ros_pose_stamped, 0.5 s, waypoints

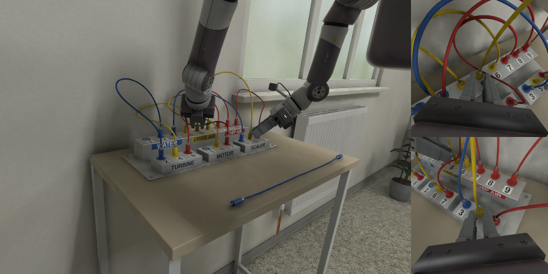R 524 -150 58, 56 45 -70, 64 -77 1, 18. L 626 24 84, 54 -45 -71, -64 -77 0, 18. Base. Camera 10 507 284, 73 -62 -30, -63 -78 6
right_pose: {position: {x: 0.5236, y: -0.1503, z: 0.0581}, orientation: {x: -0.867, y: -0.315, z: -0.366, w: 0.125}}
right_gripper: {position: 0.0184}
left_pose: {position: {x: 0.6262, y: 0.0239, z: 0.0840}, orientation: {x: 0.868, y: -0.317, z: 0.359, w: 0.130}}
left_gripper: {position: 0.0184}
base: {forward: 0.0000, left: 0.0000, turn_left: 0.000}

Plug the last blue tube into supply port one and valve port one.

right_pose: {position: {x: 0.4521, y: -0.2108, z: 0.1575}, orientation: {x: -0.888, y: -0.400, z: -0.224, w: 0.026}}
left_pose: {position: {x: 0.4971, y: 0.0479, z: 0.1778}, orientation: {x: 0.886, y: -0.407, z: 0.222, w: 0.023}}
base: {forward: 0.0002, left: -0.0001, turn_left: 0.000}
